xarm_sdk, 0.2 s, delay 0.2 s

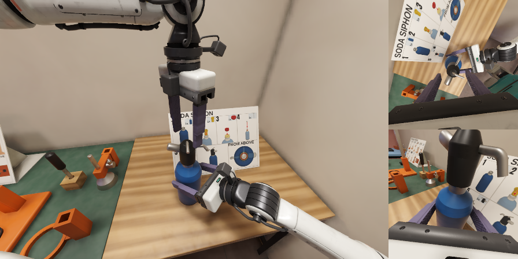R 416 133 128, 35 83 -44, 92 -39 0, 93. L 411 121 321, 0 0 -100, -53 -85 0, 76. Base. Camera 153 24 541, 77 23 -60, 28 -96 0
right.set_servo_cartesian([416.3, 132.6, 128.3, -180.0, -64.1, 67.3])
right.set_gripper_position(621)
left.set_servo_cartesian([411.4, 120.9, 321.2, -180.0, 0.2, -32.2])
left.set_gripper_position(505)
base.move(0.0, 0.0, 0.0)

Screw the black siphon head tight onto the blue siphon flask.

right.set_servo_cartesian([416.3, 132.6, 125.3, -180.0, -63.7, 67.3])
right.set_gripper_position(553)
left.set_servo_cartesian([411.7, 121.3, 321.0, -179.9, -0.1, 19.6])
